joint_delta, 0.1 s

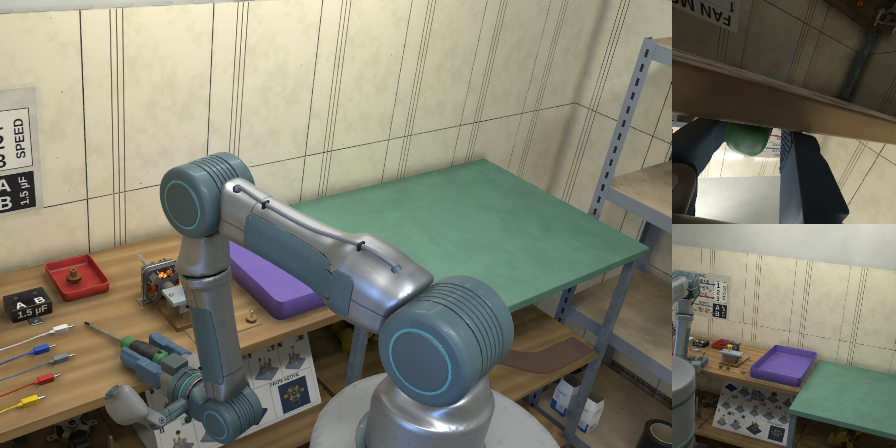R joints 4 80 117 -1 -102 0, 611 -37 18, 99 -5 -11, 5 100 0, 46. Torso joints 261. Camera -208 717 930, 44 -76 -48, -82 -55 12

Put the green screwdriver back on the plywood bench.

R500500500499500500501
